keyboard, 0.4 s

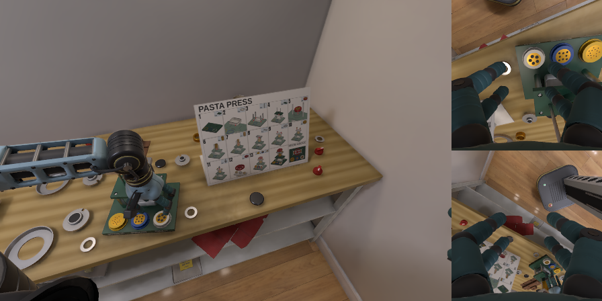R 301 243 86, 0 100 0, -62 0 -79, 50, tips 19 -33 131, 19 33 131, -19 32 131, -19 -33 131. L -198 507 279, 0 100 3, -100 0 8, 52, tips 19 34 131, 19 -34 131, -19 -33 131, -19 34 131. Base. Head 17 46. Camera 668, 0 72 70, 100 0 0

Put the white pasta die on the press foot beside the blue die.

L> d18 r87 s21 k1 e6
